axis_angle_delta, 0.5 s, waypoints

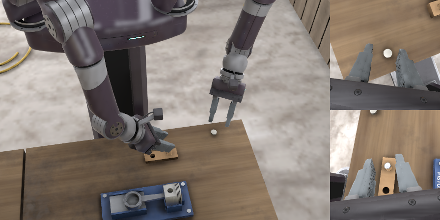R 326 121 78, -17 66 -73, 97 26 0, 36. L 261 297 59, 49 -29 -82, -48 -87 2, 40. Base. Camera 1012 3 1052, -63 11 -77, 17 99 0

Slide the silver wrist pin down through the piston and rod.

right position: 0.1 0.0 -0.1; rotation: 0.35 0.93 -0.15 0.1
left position: 0.0 0.2 -0.6; rotation: 0.16 -0.95 -0.26 2.2
base: 0.0 0.0 0.0
